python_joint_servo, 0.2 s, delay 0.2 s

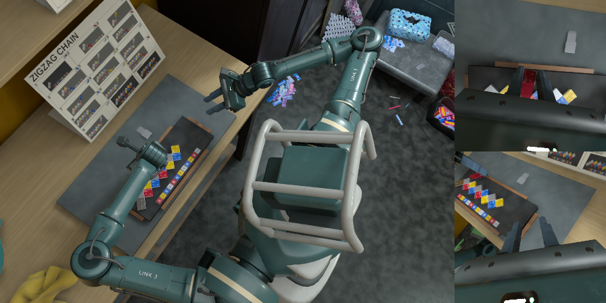R joints 115 83 -131 132 73 -28 -171, 418 -219 124, 53 52 -67, 71 -71 1, 35. L joints 91 25 -101 105 -115 73 78, 490 46 82, 39 -5 -92, -13 -99 0, 25. Torso joints 355. Base. Camera 92 279 1229, 16 -34 -93, -83 -56 6
right.servo_j([1.998, 1.448, -2.290, 2.307, 1.273, -0.485, -2.978])
right.gripper.move(0.035)
left.servo_j([1.586, 0.437, -1.771, 1.837, -2.015, 1.281, 1.370])
left.gripper.move(0.025)
torso.move(0.355)
base.move(0.000, 0.000, 0.000)

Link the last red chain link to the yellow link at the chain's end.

right.servo_j([1.998, 1.447, -2.290, 2.307, 1.273, -0.486, -2.977])
left.servo_j([1.585, 0.507, -1.750, 1.876, -1.838, 1.115, 0.678])
left.gripper.move(0.023)
